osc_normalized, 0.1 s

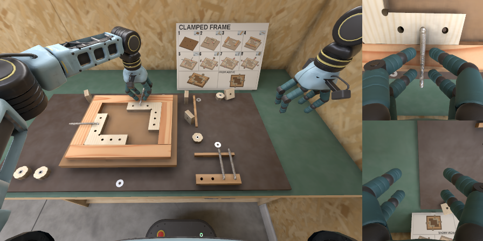R 448 -343 196, 0 0 -100, 0 100 0, 57, tips 19 -36 131, 19 36 131, -19 36 131, -19 -36 131. L 603 168 97, 0 0 -100, -1 100 0, 17, tips 19 16 131, 19 -17 131, -19 -16 131, -19 16 131. Base. Head 0 52. Camera 129 -1 528, 61 0 -79, 0 -100 0

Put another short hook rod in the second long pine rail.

[0.000, 0.000, 0.000, 0.000, 0.000, 0.000, -0.02, 0.000, 0.000, 0.000, 0.000, 0.000, 0.000, 0.000, 0.000, 0.000, 0.000, 0.000, 0.000, -0.018, -0.018, 0.041, 0.000, 0.000, 0.000, 0.70, 0.000, 0.000, 0.000, 0.000, 0.000, 0.000, 0.000, 0.000, 0.000, 0.000, 0.000, 0.000, 0.000, 0.000, 0.000, 0.000, 0.000]
